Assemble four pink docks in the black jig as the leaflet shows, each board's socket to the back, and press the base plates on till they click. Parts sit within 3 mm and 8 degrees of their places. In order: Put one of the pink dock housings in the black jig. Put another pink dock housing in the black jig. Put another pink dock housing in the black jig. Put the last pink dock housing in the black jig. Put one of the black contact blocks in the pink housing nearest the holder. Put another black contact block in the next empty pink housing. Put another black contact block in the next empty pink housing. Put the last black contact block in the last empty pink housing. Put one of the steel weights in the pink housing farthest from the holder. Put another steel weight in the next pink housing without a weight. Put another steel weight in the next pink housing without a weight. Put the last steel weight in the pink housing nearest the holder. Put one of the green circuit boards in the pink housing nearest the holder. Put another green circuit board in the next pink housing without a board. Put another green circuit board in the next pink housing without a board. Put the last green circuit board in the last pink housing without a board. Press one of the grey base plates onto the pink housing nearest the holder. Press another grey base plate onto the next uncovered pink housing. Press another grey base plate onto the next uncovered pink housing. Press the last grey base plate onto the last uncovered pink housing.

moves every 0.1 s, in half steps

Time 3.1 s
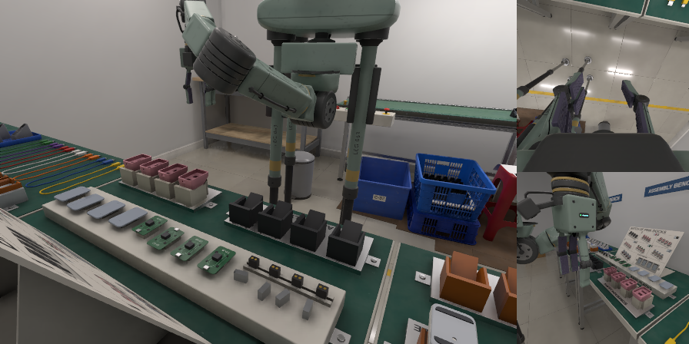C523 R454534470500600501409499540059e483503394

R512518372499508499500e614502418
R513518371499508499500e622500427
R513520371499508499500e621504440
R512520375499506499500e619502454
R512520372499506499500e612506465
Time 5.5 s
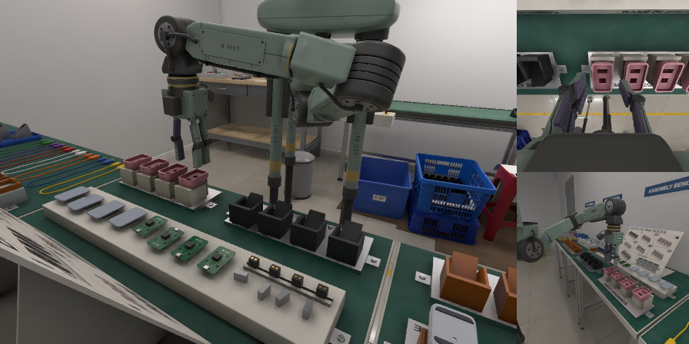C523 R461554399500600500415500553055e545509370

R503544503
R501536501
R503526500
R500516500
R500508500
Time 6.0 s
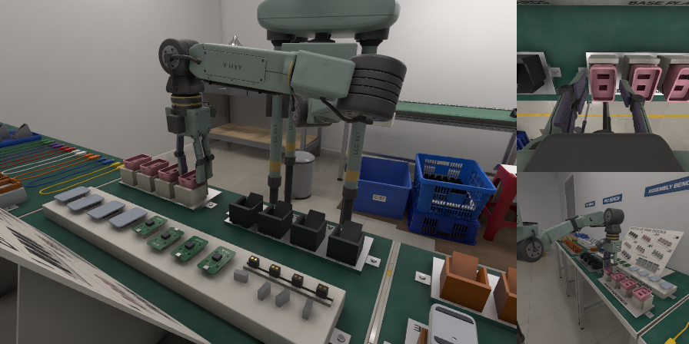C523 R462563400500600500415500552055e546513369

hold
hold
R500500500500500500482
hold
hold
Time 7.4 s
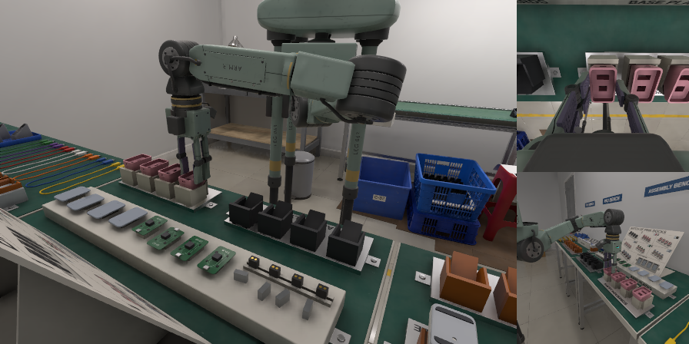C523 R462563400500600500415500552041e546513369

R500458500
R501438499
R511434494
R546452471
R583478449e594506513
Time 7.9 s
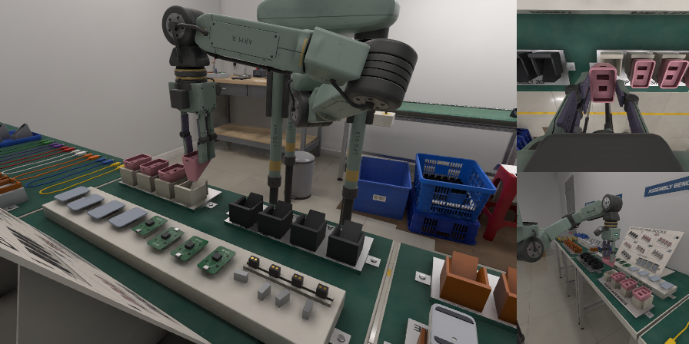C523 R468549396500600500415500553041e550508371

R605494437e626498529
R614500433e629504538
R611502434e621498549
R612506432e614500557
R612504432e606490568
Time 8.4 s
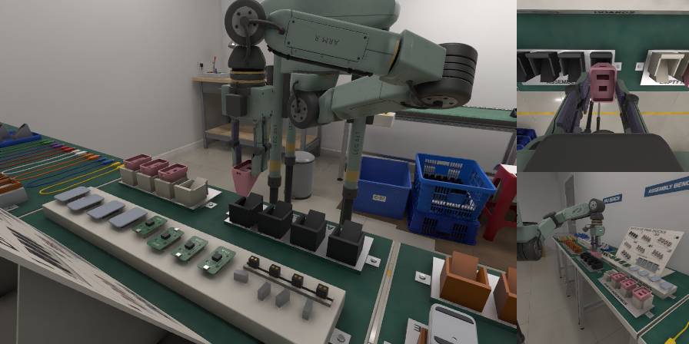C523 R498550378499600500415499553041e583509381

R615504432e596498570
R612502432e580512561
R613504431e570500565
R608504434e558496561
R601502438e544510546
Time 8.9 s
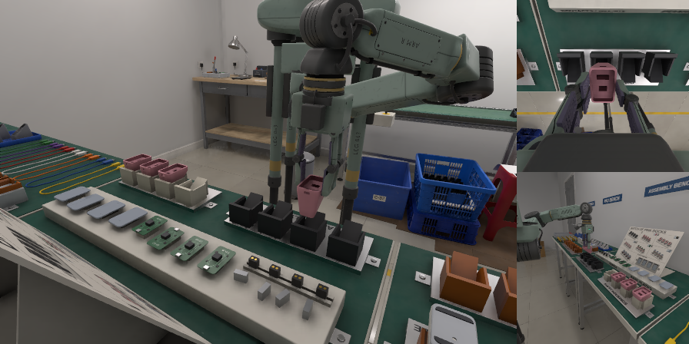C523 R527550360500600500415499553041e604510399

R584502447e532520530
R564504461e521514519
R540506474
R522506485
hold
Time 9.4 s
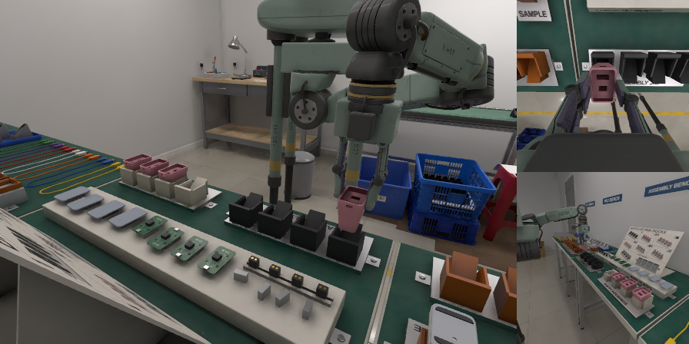C523 R540552352500600500415500553041e610513404

R501502499
hold
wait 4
R500508500
R499518499
R499532499
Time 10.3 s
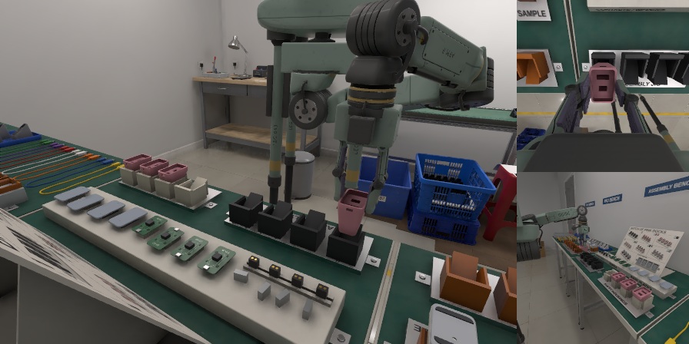C523 R540554352500600500415500552041e610515404

R500540500500500503500
R500538500
R500532500
R500524500
R500516500
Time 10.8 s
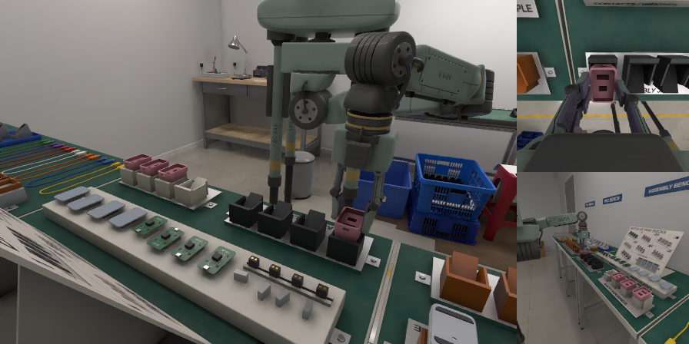C523 R540563352499600500415499552041e612520404

hold
R500502500
hold
hold
R500500500500500500514
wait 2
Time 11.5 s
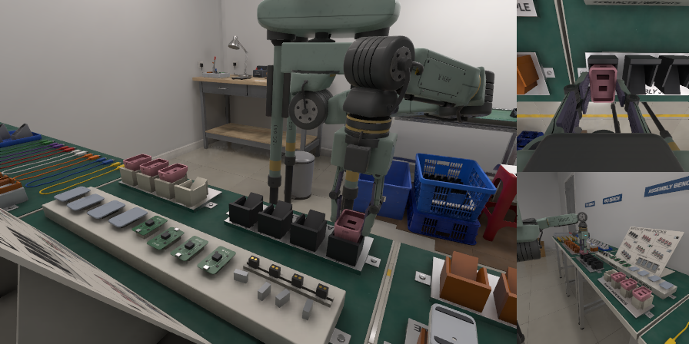C523 R540563352499600500415499552046e612520404

hold
hold
hold
R497490503
R493472505
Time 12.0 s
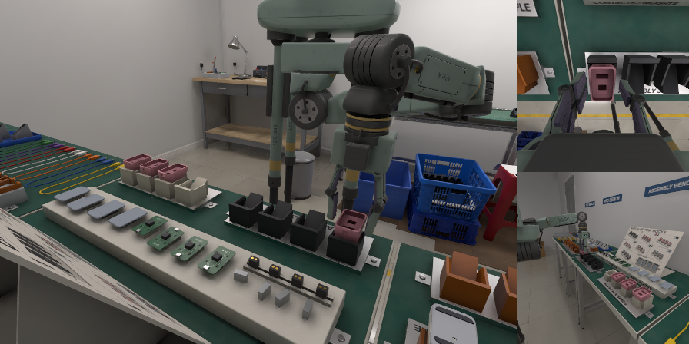C523 R540562352499600500415499552055e612520404

R470460518
R432462541
R402476559
R389490566e449460458
R384498570
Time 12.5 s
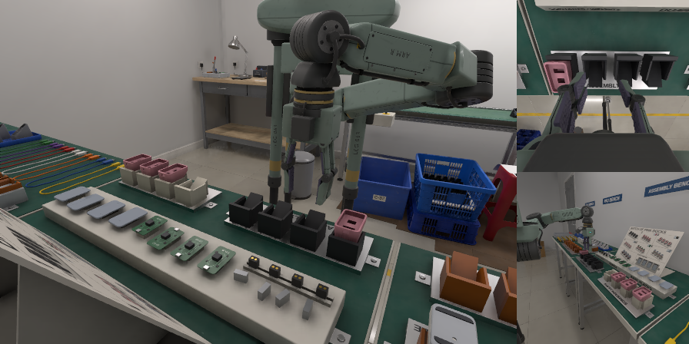C523 R518555365500600500415500552055e604512397

R382500571
R382500571
R387500569
R384500572e397484440
R385500568500500500500e386494441
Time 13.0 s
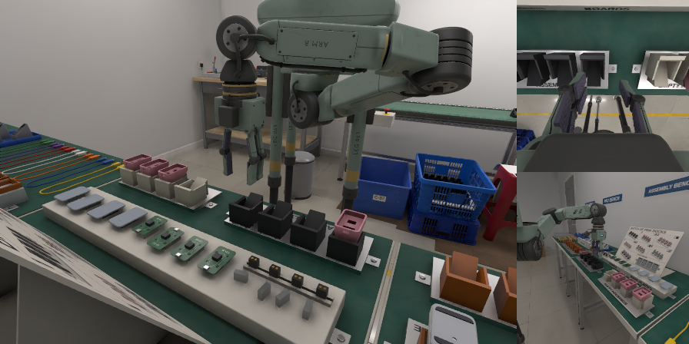C523 R488555384500600500415500552055e581503383

R382502568e376498445
R384502570e368510451
R387500569e371504465
R391500565e373492484
R403500557e383510487
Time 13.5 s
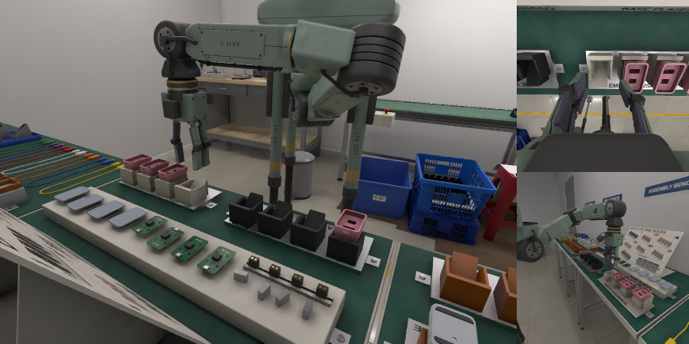C523 R458555402501600499415501552055e545502373

R422500545e405520491
R443500532
R465500520
R483500512
R494500503
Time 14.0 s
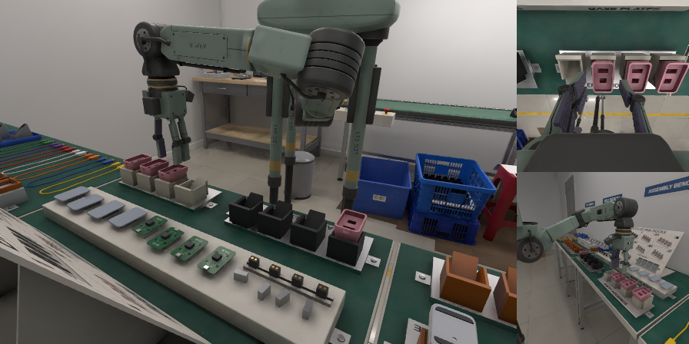C523 R447555409500600500415500552055e529504372

hold
hold
hold
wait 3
R500510500
R500520500
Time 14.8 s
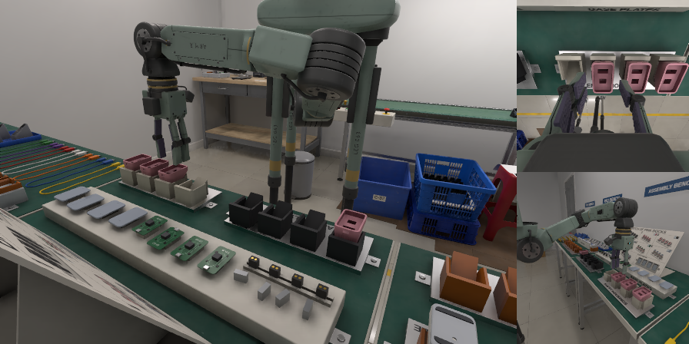C523 R447556409500600500415500552055e529505372

R500530500
R500534500
R501528501
R500518500
R500508500
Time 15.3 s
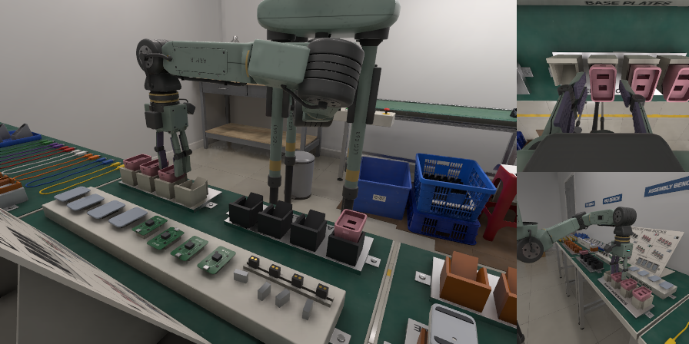C523 R447563409500600500415500552055e529508371

hold
hold
R500500500500500500482
hold
hold
hold
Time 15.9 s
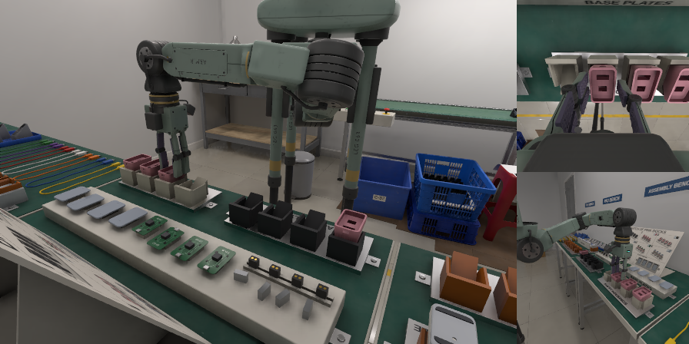C523 R447563409500600500415500552044e529508371

hold
hold
hold
R500500500500500500495
hold
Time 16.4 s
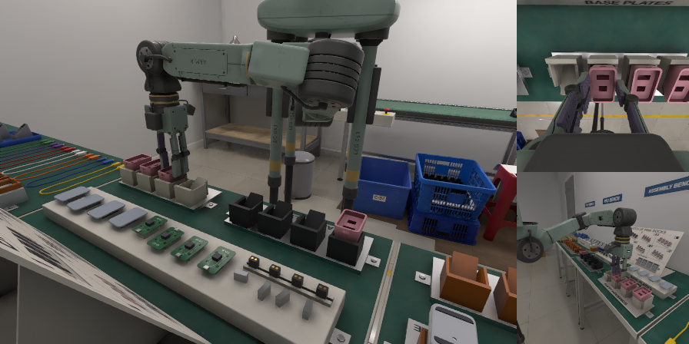C523 R447563409500600500415500552041e529508371

hold
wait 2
R500480500
R501460499
R501440499
R511432494
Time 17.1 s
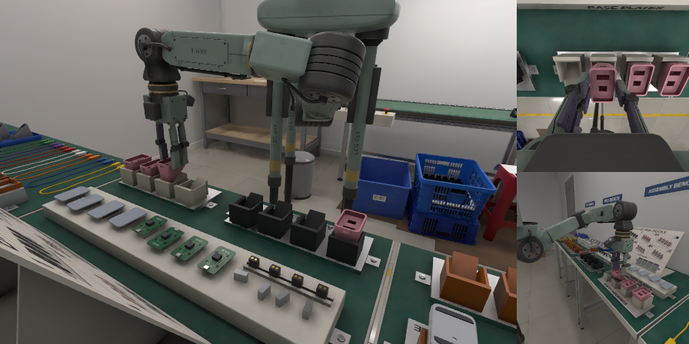C523 R447556409500600500415500552041e529505372

R544450473
R583478449
R606496435
R613502431
R612504432
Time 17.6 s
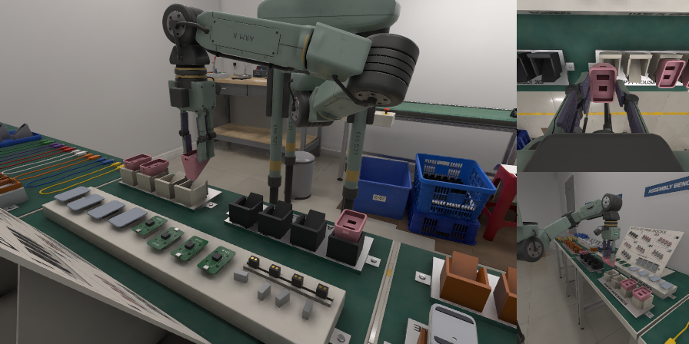C523 R468549396499600500415499552041e554507372

R612504432e624512531
R615504432e626500546
R611502434e618490558
R612504432e609496562
R612504432e596506561
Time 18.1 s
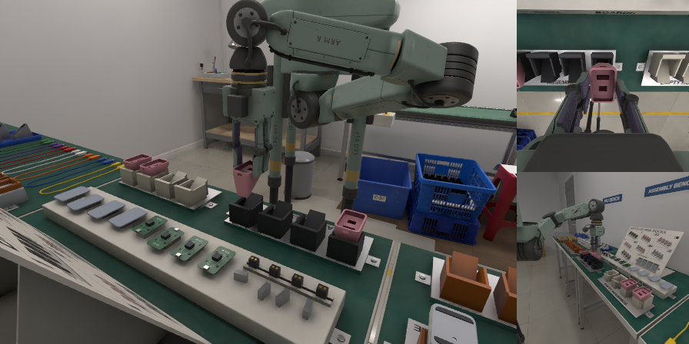C523 R498550377499600500415499552041e586509384

R608504434e583496566
R600502440e567496560
R584502450e550510543
R565504459e534516528
R541506473
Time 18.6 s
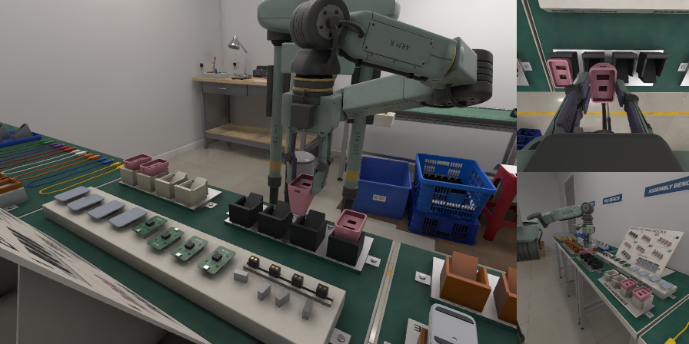C523 R522551363499600500415499552041e603512397

R522506485
hold
R501502499
hold
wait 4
R500508500
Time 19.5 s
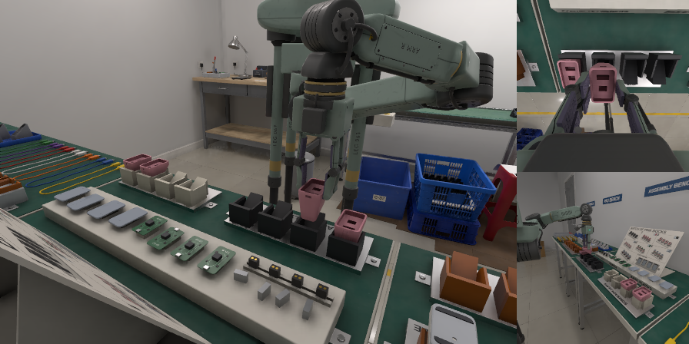C523 R525552361500600500415500552041e605513398

R500518500
R500530500
R499538501
R500538500500500503500
R500532500
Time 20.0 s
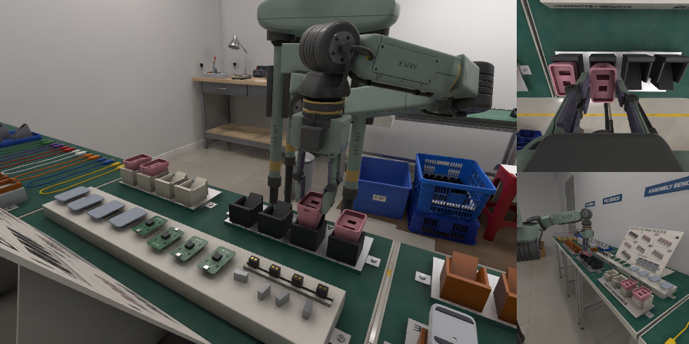C523 R525560361499600500415499552041e606517398

R500524500
R500516500
hold
R500502500
hold
hold
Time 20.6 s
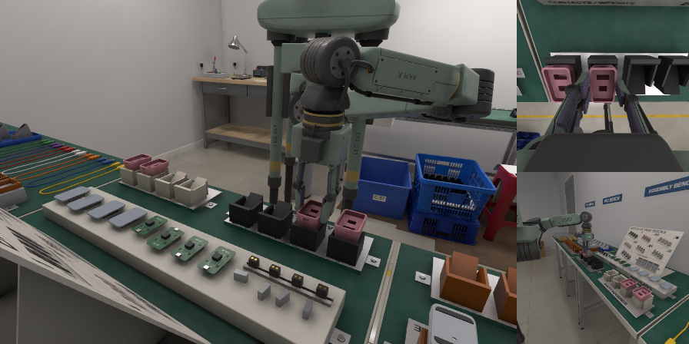C523 R525563361499600500415499552041e606519398

R500500500500500500514
hold
hold
hold
hold
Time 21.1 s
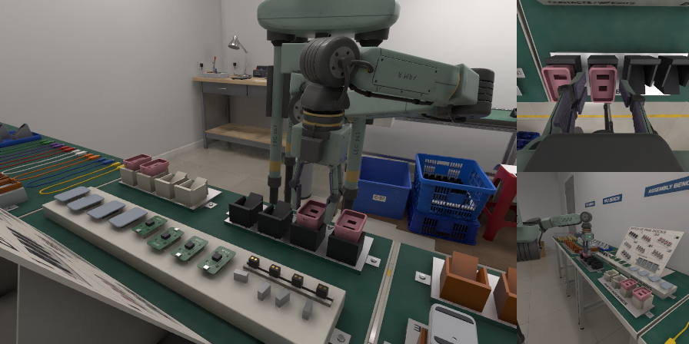C523 R525563361499600500415499552055e606519398

hold
R499490501
R493472505
R470460518
R432462541
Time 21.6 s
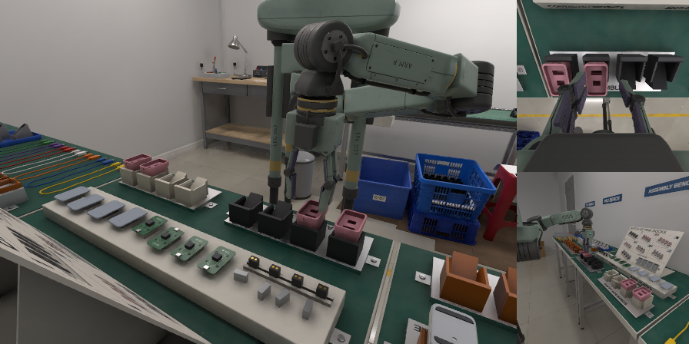C523 R521557364499600500415499552055e605516397

R402476559
R388490568e424456449
R384498570e415456448
R384500570500500500500e405458450
R387502569
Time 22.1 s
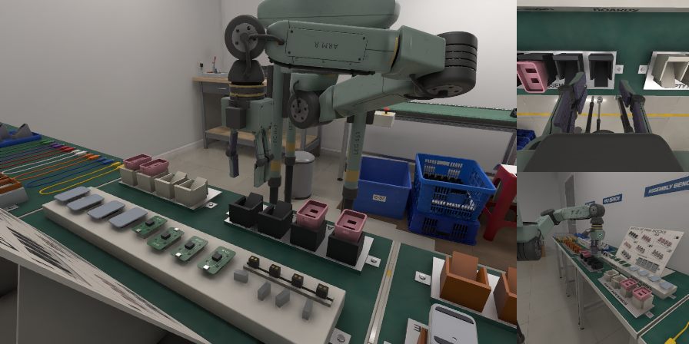C523 R491555382500600499415500552055e584505384

R384500572e382492445
R384500570501500501500e373504448
R385502568e371496462
R384500570e360508469
R384500570e358508480
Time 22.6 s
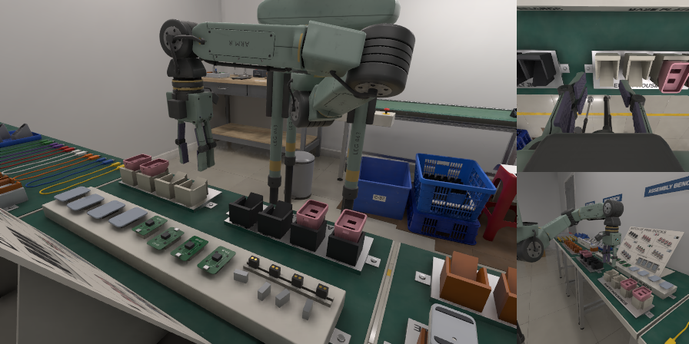C523 R461555401500600500415500553055e549503373

R389502566
R391500565
R404500556e384518510
R422500545e404528509
R446502532501500501500
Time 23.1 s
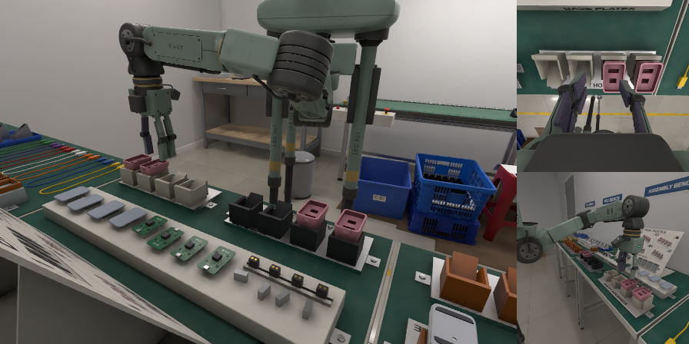C523 R436555416500600500415500552055e517505374

R468500520
R483500509
hold
hold
hold
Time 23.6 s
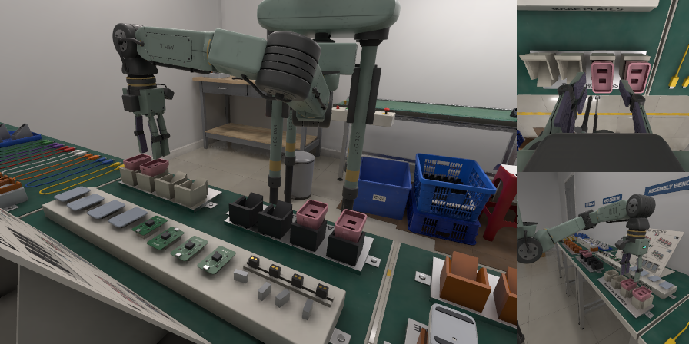C523 R433555418500600500415500552055e512505376

hold
hold
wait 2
R500510500
R500520500
R500530500
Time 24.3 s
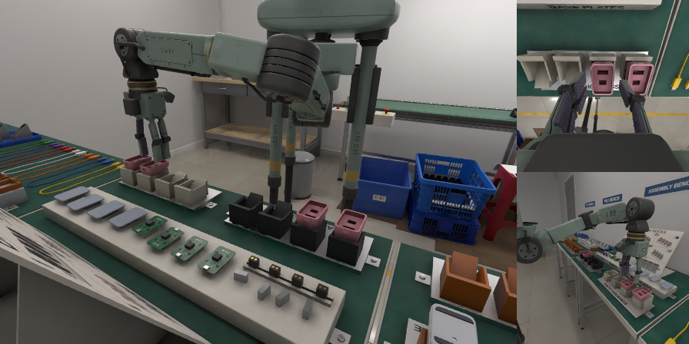C523 R433558418500600500415500552055e512506376

R500534500
R503528500
R503520500
R500508500
hold
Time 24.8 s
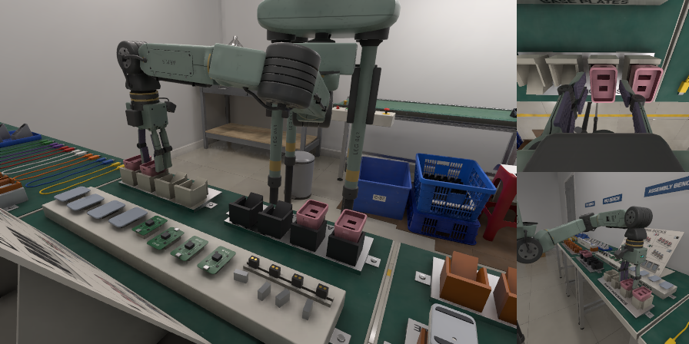C523 R433564418500600500415500552055e512509374

hold
R500500500500500500483
hold
hold
hold
hold
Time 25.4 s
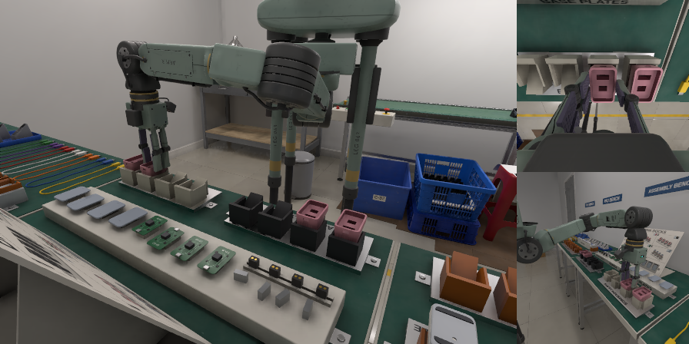C523 R433564418500600500415500552042e512509375

R500500500500500500494
hold
hold
hold
hold
R500480500
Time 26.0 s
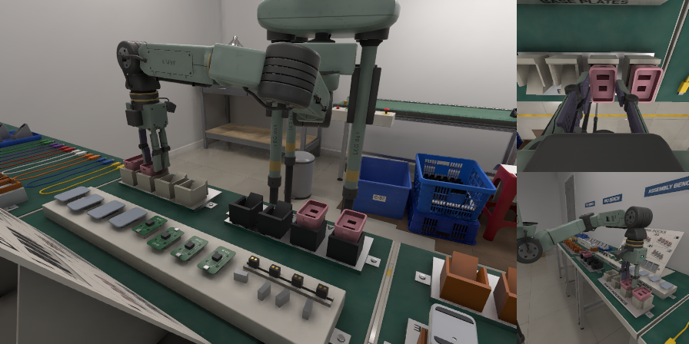C523 R433563418500600500415500552041e512509375

R500460500
R501440499
R510434495
R544450473
R583476449
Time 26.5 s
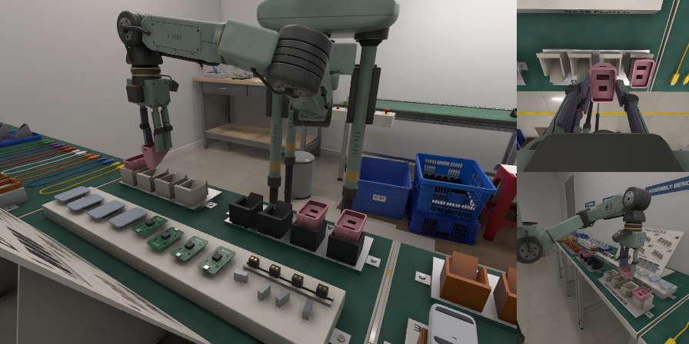C523 R439549414499600500415500552041e517503375

R605494434
R611502434
R609504435
R612504432
R612504432e626514514
